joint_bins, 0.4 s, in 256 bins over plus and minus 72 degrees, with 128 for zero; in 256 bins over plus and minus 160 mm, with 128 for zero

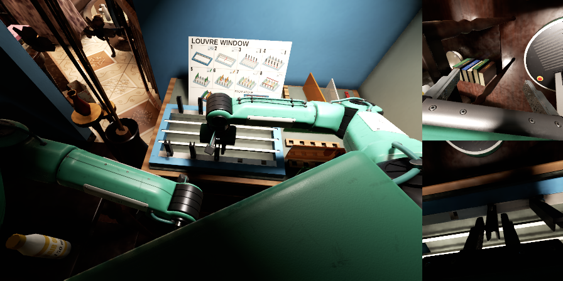R joints 45 46 -67 119 59 -94 -85, 454 -199 105, 0 0 -100, 49 87 0, 29. L joints 77 4 -120 123 -111 101 -97, 298 65 90, 16 46 -87, -66 -61 -44, 110. Torso joints 794. Base. Head -24 56. Camera 121 -30 713, 52 -23 -83, -40 -92 0

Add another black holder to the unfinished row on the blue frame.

133 129 132 132 135 122 130 68 128 128 128 128 128 128 128 255 128 128 128 128 128 128
